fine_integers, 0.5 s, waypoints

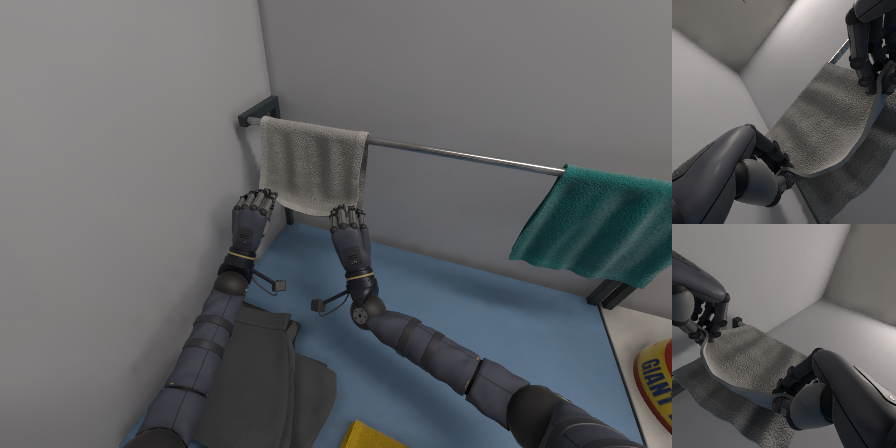R 639 -7 1038, 100 8 3, -5 27 96, 0, tips 16 41 124, 22 53 126, 5 51 125, -13 47 122, -27 49 109. L 689 153 1043, 97 -23 4, 8 16 -98, 0, tips 15 -42 123, 20 -56 125, 4 -53 124, -12 -50 121, -28 -51 109. Base. Head 0 42. Camera 134 0 1463, 74 0 -67, 0 -100 0
63918,-736,103806,9373,13484,10778,0,1589,4069,12378,2199,5311,12553,465,5064,12527,-1276,4713,12207,-2724,4894,10883,68852,15334,104347,-9206,14080,-12722,0,1481,-4228,12276,2042,-5600,12548,407,-5320,12428,-1249,-4995,12132,-2766,-5143,10948,0,0,0,2,7340

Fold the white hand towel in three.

62418,-736,106806,9286,13347,10843,0,1927,7308,10640,1922,3398,11651,478,4126,11965,-1276,4705,12207,-2719,4889,10883,67352,15834,107347,-9140,14020,-12733,57,1959,-7183,10707,1936,-3629,11674,479,-4703,12052,-1249,-4943,12132,-2747,-5174,10948,-16,0,-3,-6,7337
